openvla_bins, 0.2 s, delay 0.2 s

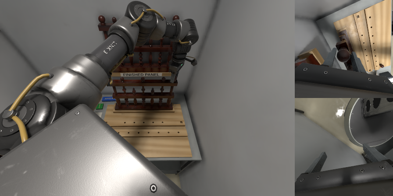R 206 863 564, -1 63 78, -77 -50 40, 110. L 167 -123 745, 0 64 77, -55 64 -54, 44. Base. Head 39 50. Camera 1609, 0 -64 -76

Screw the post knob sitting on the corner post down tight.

128 128 128 128 128 128 255 128 128 128 128 75 65 102 128 128 128 128 128
